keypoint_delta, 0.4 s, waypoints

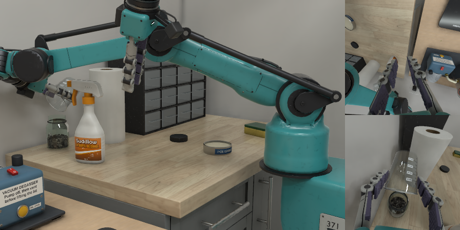R -338 217 1377, 41 43 80, 86 9 -50, 71. L -85 119 977, -16 91 39, -32 32 -89, 27. Camera 377, 0 20 98, 100 0 0

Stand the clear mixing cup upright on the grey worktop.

R551423513448584442443589453 L500500500500500500500500500
